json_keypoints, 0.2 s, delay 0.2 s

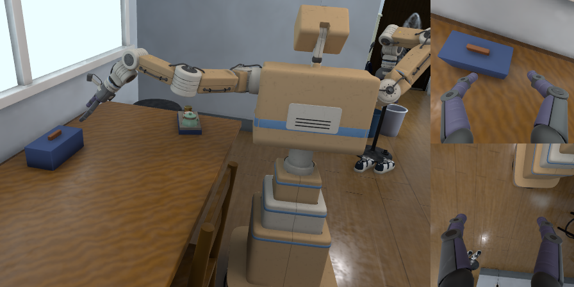R 336 -381 193, -10 0 -100, 0 100 0, 126, tips 0 -74 146, 0 74 147. L -123 859 166, 1 69 -73, 97 16 16, 92, tips 0 54 146, 0 -54 147. Base. Camera -1412 269 698, 90 6 -43, 10 -99 7
{"right": {"points": [347.8, -381.0, 312.0, 335.9, -453.9, 192.5, 335.9, -307.8, 192.8], "thumb": [0.0, -74.4, 146.1], "index": [0.0, 73.7, 146.7]}, "left": {"points": [-124.2, 776.2, 252.9, -68.5, 867.5, 174.8, -177.2, 849.8, 156.5], "thumb": [0.0, 54.4, 146.1], "index": [0.0, -53.8, 146.8]}, "base": [0.0, 0.0, 0.000]}

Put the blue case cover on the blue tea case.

{"right": {"points": [347.6, -381.0, 312.3, 335.7, -453.9, 192.8, 335.7, -307.8, 193.0], "index": [0.0, 73.6, 146.8]}, "left": {"points": [-183.9, 829.4, 234.3, -120.2, 920.9, 162.9, -232.0, 925.8, 157.3], "thumb": [0.0, 54.6, 146.1], "index": [0.0, -53.5, 146.5]}}
